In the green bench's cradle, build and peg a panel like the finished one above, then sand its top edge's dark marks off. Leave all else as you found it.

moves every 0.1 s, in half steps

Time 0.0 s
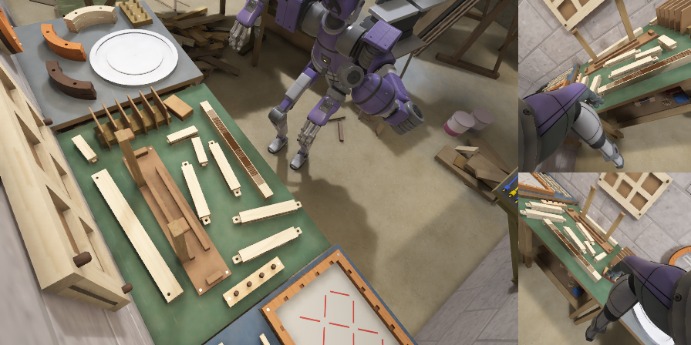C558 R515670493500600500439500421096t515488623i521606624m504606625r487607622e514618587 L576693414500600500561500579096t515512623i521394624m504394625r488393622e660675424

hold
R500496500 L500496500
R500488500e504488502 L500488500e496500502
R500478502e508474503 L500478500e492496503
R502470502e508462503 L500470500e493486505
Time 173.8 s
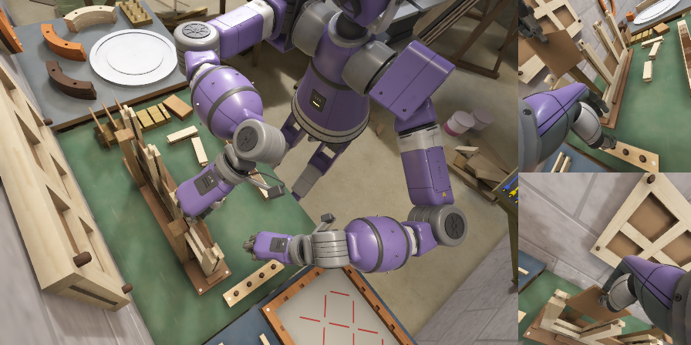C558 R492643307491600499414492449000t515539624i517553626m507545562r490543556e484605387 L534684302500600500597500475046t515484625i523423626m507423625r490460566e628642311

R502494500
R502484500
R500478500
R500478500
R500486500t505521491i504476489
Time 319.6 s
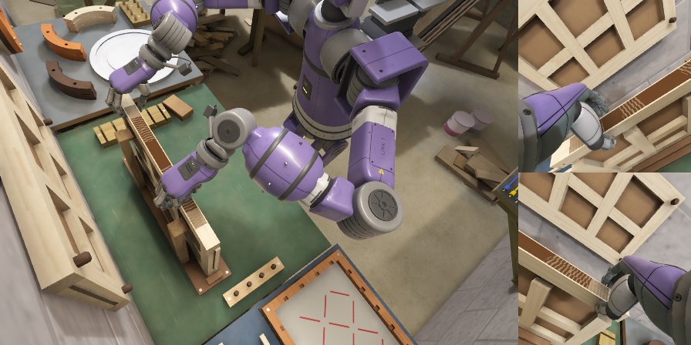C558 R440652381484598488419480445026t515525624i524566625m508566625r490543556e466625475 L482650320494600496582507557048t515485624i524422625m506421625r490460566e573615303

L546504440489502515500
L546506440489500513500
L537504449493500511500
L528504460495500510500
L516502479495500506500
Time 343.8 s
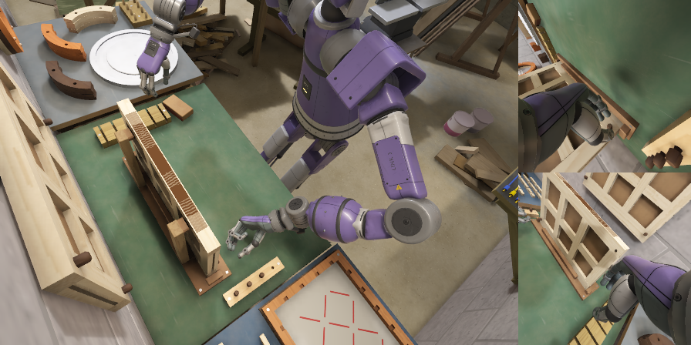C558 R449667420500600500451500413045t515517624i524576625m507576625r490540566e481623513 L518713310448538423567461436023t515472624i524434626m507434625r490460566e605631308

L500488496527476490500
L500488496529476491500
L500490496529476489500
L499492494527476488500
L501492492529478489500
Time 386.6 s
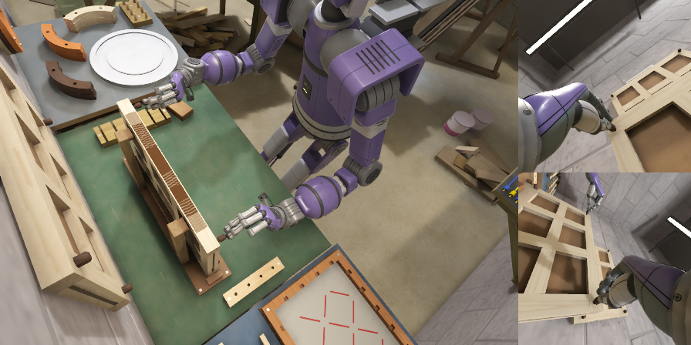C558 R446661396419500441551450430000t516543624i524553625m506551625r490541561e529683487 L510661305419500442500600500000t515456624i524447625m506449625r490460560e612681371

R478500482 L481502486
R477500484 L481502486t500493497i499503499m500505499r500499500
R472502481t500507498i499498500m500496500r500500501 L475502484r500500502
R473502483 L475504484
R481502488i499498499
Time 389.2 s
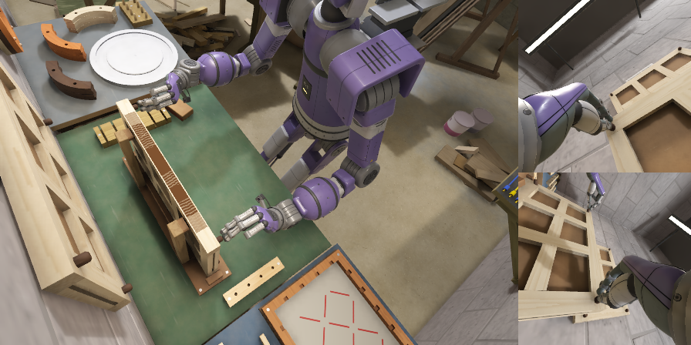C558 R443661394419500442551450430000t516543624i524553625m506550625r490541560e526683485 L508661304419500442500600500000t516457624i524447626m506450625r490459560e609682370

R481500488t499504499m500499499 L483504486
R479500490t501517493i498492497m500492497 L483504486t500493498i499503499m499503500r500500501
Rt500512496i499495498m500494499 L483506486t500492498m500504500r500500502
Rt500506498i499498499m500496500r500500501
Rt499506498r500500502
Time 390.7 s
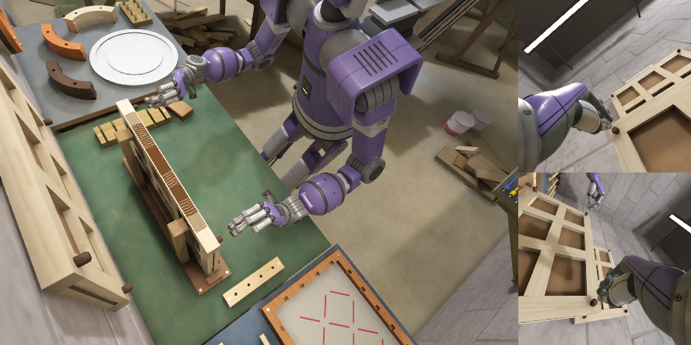C558 R448661397419503442549450429000t516545624i523553625m506549624r490541562e528682491 L512660307419503442502600502000t516455624i524447625m506450625r490459563e614680374

Rt499505498i500497499m500498499r500500497 Lt500495498i499502499m500502499r500500497
Rt499501499i500498500m500499500 Lt499498499i500502499m500501499
Ri500499500m499500500 Lt500498499i500501499m499501500
Rm499500500 Li500502499
R502496504506496501500t499498500i500503500m500504501r500500501
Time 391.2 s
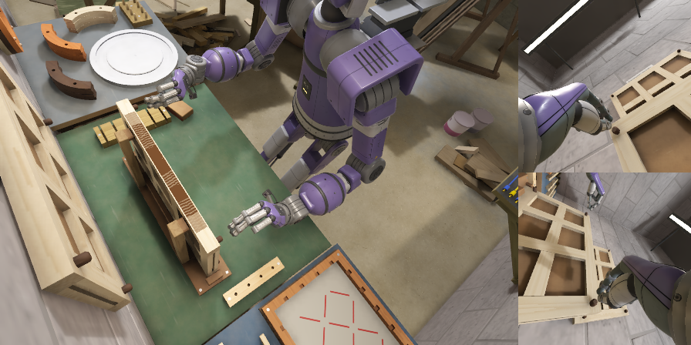C558 R448660397419503442549450429000t516544624i524554625m506549625r490541559e528682491 L513660307419503442502600502000t516456624i524446625m506450625r490459560e614680374

R503490508518488502500t499481502i501517502m501521503r500500503 Lm500501499
R503486514526482504500t499463502i501530502m501535503r500499506
R502484516530480503500t500460500i501534500m500535500
R505482514532478503500i499524498m499526498r500499504
R505482513532478503500t499487499m500513498
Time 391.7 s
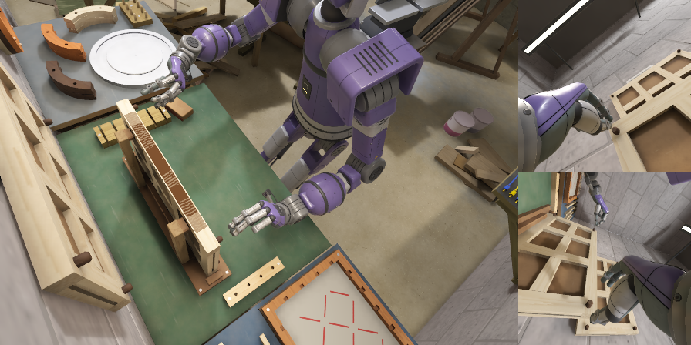C558 R449657400428515432562468428069t516504625i525589626m506588626r490540565e511667508 L513660307419502442502600502000t516456624i524447625m506450625r490459560e614680374

R505484513530478501500t499496499e436426540
R503486512532478501500
R501488512532478501500
R501488512532478501500
R503488512530478501500
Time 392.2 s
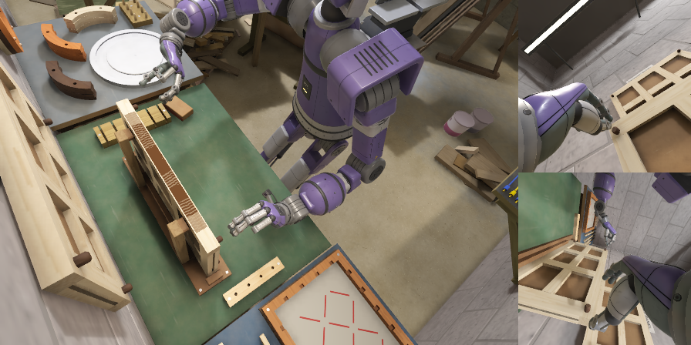C558 R451654403443535426576489436078t515500624i524593625m507593626r490540566e496650515 L513660307419502442502600502000t516456624i524447625m506450625r490459560e614680374

R503490510530478501500
R503492508532476501500
R501494508532478501500
R501496508530478501500
R501498508530478501500
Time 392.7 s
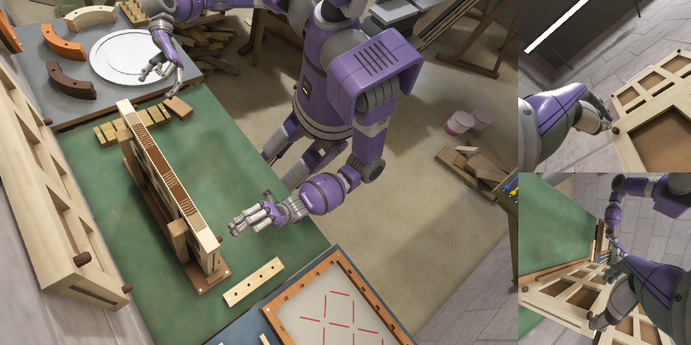C558 R452653406457556429588507453078t515500624i524593625m507593626r490540566e486642510 L513660307419503442502600502000t516456624i524447625m506450625r490459560e614680374

R503502506532478499500
R503506506532480501500
R501510506532478501500 Lt499496499m500502499
R501514506532480501500
R501520506532480501500
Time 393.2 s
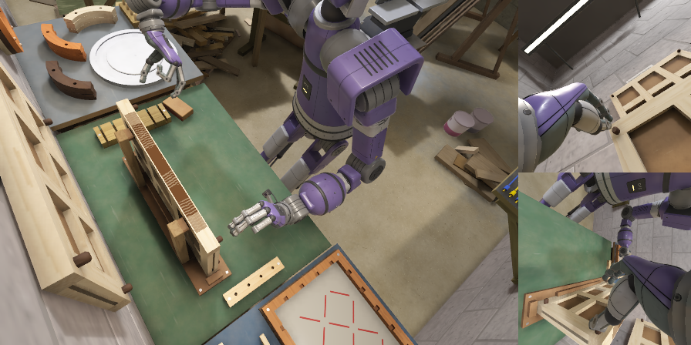C558 R453656409470575441595519475078t515500624i524593625m507593626r490540566e477637499 L513660307419503442502600502000t516456624i524447625m506450625r490459560e614680374

R504526504532480501500 Lt500497499
R504532504532480503500
R501538506532480503500
R501546508532480503500
R503554508532480503500
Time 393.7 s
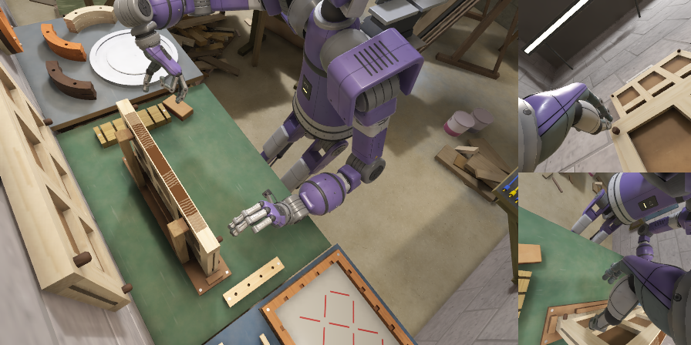C558 R454666411478589461597524500078t515500624i524593625m507593626r490540566e472636488 L513660307419503442502600502000t516456624i524447625m506450625r490459560e614680374

R505558511534480503500e489498463
R505562513534478505500e489490469
R505564514532480505500e488484475
R506568519532480505500e490486475
R508566525529478507500e496496478 Lm500501500
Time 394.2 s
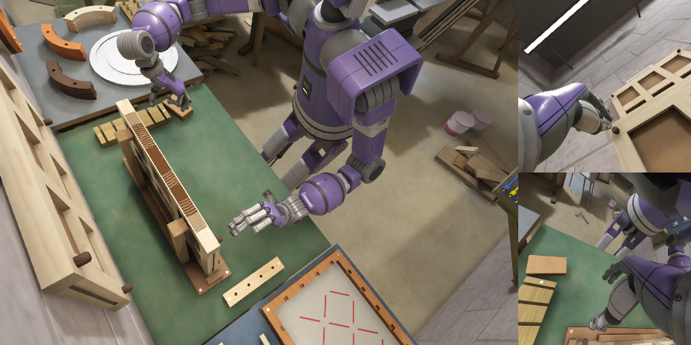C558 R455683416479597485593524526078t515500624i524593625m507593626r490540566e469634480 L513660307419503442502600502000t516456624i524447625m506450625r490459560e614680374

R512566527529476507500e498498478 L500500500
R513564531529478507500e498498480
R513556535529478509500e496494484
R514550542529476509500e495496486
R516546544528476507500e499502488
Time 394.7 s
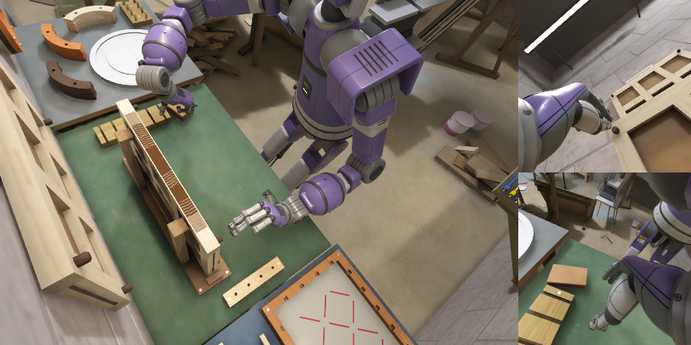C558 R458700426473596507583520552078t515500624i524593625m507593626r490540566e468633474 L513660307419503442502600502000t516456624i524447625m506449626r490459560e614680374

R516542546528476507500e499498488
R516538548528476507500e497496486
R515538550529476507500e498494482
R515536552529476509500e498498480
R512534545528478507500e498498474
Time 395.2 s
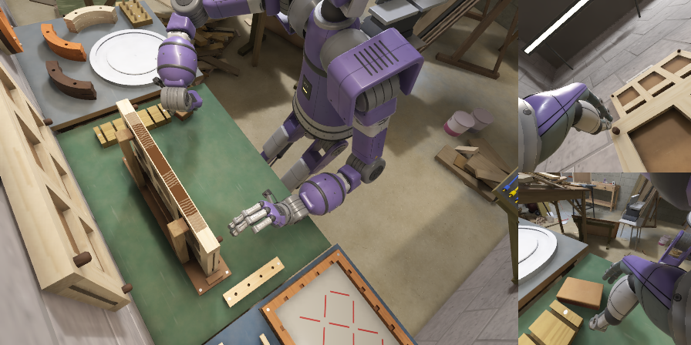C558 R462710440462589524567508573078t515500624i524593625m507593626r490540566e468632470 L513660307419502442502600502000t516456624i524447625m506449626r490459560e614680374

R507534537524482504500e501506472
R498522522518488504500
R499510510
R500502502502498500500
hold
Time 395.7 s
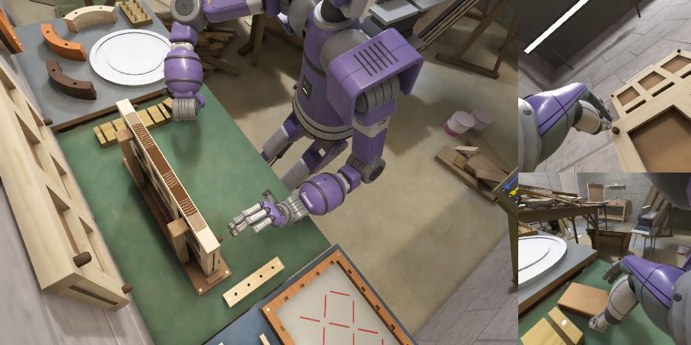C558 R462715446457585532560500580078t515500624i524593625m507593626r490540566e468633466 L513660307419503442502600502000t516456624i524447625m506449626r490459560e614680374

hold
hold
R489520509
R480540518500502500500
R478546520
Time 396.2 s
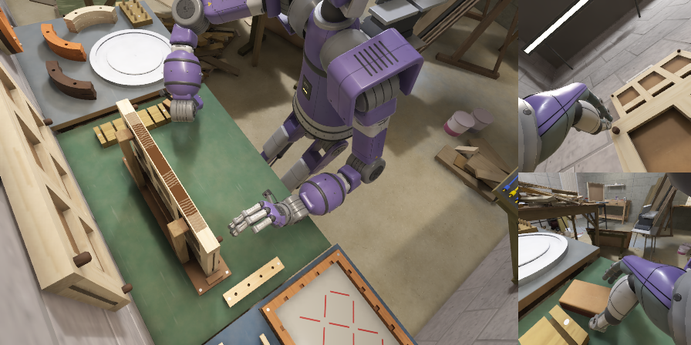C558 R459721448458585532560500580078t515500624i524593625m507593626r490540566e469636466 L513660307419503442502600502000t516456624i524447625m506449626r490459560e614680374

R481538514 Lm500502499
R489524507
R496508502
hold
Rt500505500i500497500m500498499
Rt500507500i500495500m500495499
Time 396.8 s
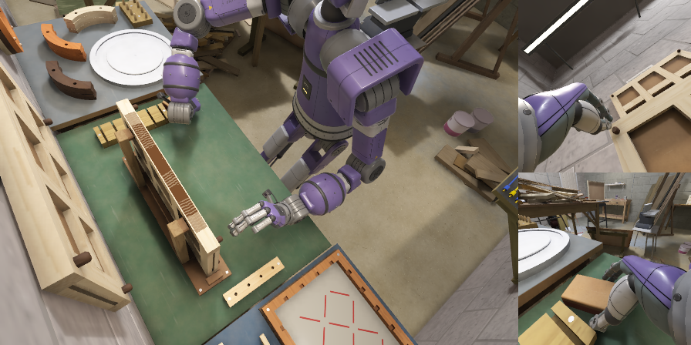C558 R457725450458585532560500580077t515501624i524592625m507593626r490540566e470638466 L513660307419502442502600502000t516456624i524447625m506450625r490459560e614680374

Rt500507500i500495500m500495500
Rt500506500i500495500m500495500
Rt500506500i500495500m500495500
Rt500505500i500495500m500495500
Rt500505500i500495500m500495500
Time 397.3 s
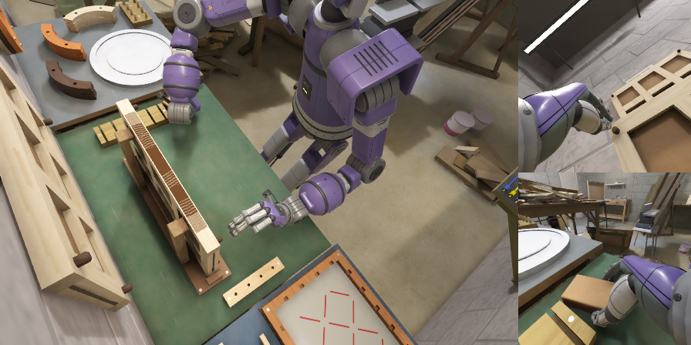C558 R457725450458585532560500580060t515510624i524585625m506585625r490540566e470638466 L513660307419503442502600502000t516456624i524447625m506450625r490459560e614680374

Rt500501500i500499500m500500501
Rt501519499i499492500m500492499r500500498
Rt503537492i499483498m499484496r500500497
Rt504549484i498475496m499476493
Rt504547485r500500497
Rt504547484i498473495m499474493r500500497
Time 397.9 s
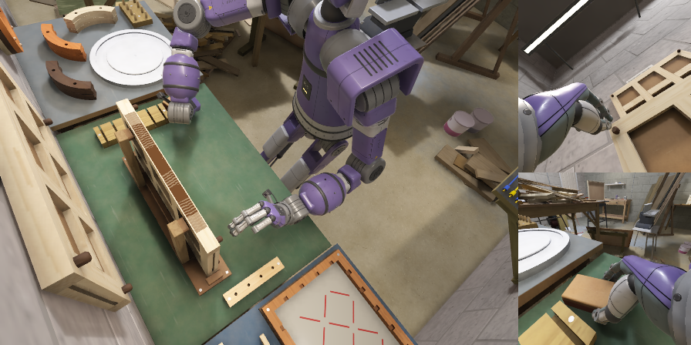C558 R457725450458585532560500580056t515513624i524584625m506584625r490540563e470638466 L513660307419503442502600502000t516456624i524447625m506450625r490459560e614680374

Rt504547483 Lt500497498m499501499
Rr500500497
R500496500
R500474500r500501497 Lt500497499m500501500
R500452500500502500500
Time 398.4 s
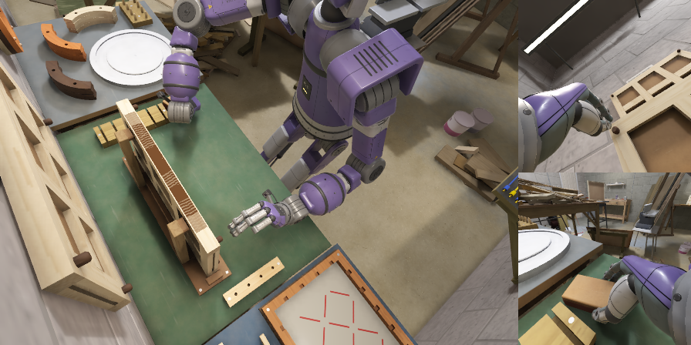C558 R457722449458585532560500580055t515513624i524584625m506584625r490540559e470637467 L513660307419503442502600502000t516456623i524447625m505450625r490459560e614680374

R498454496498514504500
R499468494495528506500r500501499
R499480494493534509500
R497482492491536511500
R497482490489536511500r500501499e497486510
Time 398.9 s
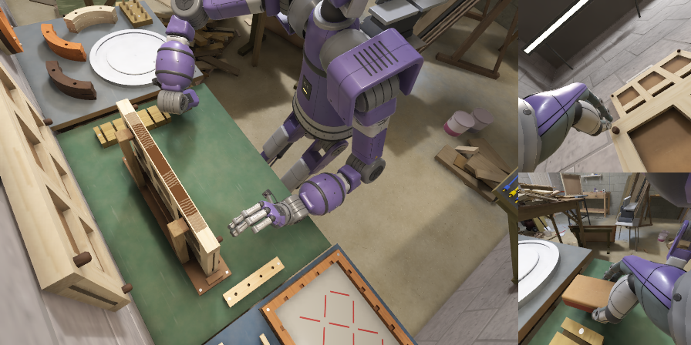C558 R457714448460584537577508563055t515513624i524584625m506584625r490542557e468633470 L513660307419503442502600502000t516456624i524447625m505450625r490459560e614680374

R497482490491534511500 Lm501502499
R497480490491536513500
R497482490491534511500
R497480490489534511500
R497480490489534511500
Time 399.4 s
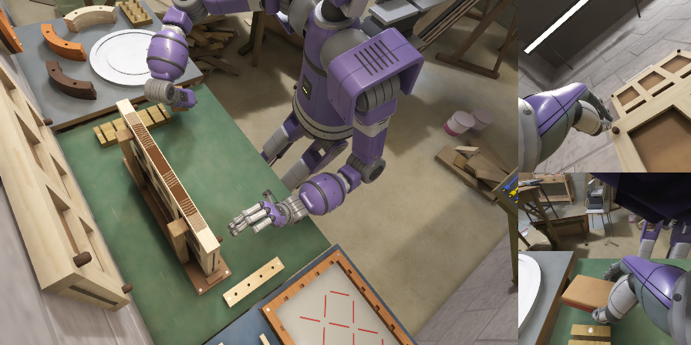C558 R456709445464584542591522534055t515513624i524584625m506584625r490543556e468630474 L513660307419503442502600502000t516456624i524447625m506450625r490459560e614680374

R497478488491536511500
R497476488491536511500
R497476488491534511500
R495474487489536509500
R495472487489536509500e498482520
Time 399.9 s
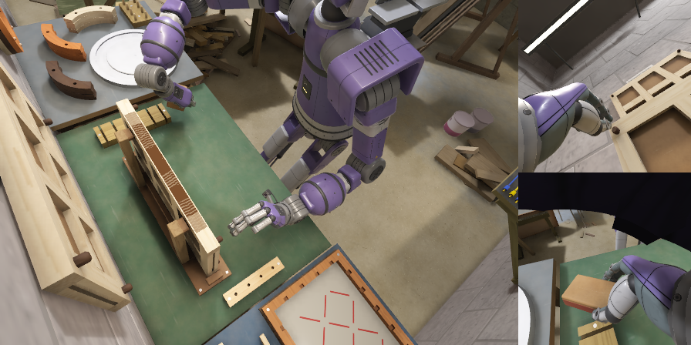C558 R456702442470584545594533500055t515513624i524584625m506584625r490543556e468627480 L513660307419502442502600502000t516456624i524447625m506450625r490459560e614680374

R495470487491536509500 Lm499501499
R495470486491534507500
R495468486489536507500
R495466486489536507500
R495464487491536505500
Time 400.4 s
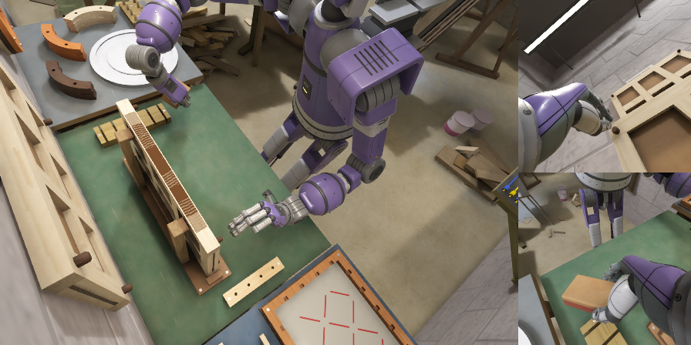C558 R455694438479587546586538466055t515513624i524584625m506584625r490543556e468623486 L513660307419502442502600502000t516456624i524447625m505450625r490459560e614680374

R495460486490538503500
R495458486490536503500
R495456486490536503500
R494458483490534501500e502478518
R497474492494522499500
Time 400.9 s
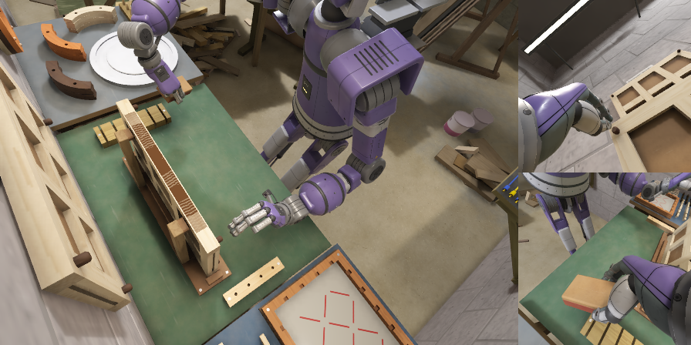C558 R454683434492590542568536436055t515513624i524584625m506584625r490543556e469618492 L513660307419502442502600502000t516456624i524447625m505450625r490459560e614680374

R498490496
Lt500496499m501502499
hold
R500498500500502500500
R497480494496514500500
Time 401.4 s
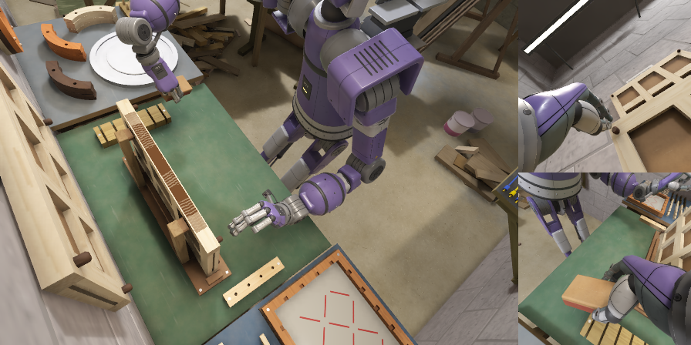C558 R454681434494591542565535433055t515513624i524584625m506584625r490543556e469618492 L513660307419503442502600502000t516456624i524447625m506450625r490459560e614680374

R495460486492528499500
R494452481490536499500 Lm499501500
R492452479488538497500 Lt500497499
R490450479488536495500
R490450477488536495500
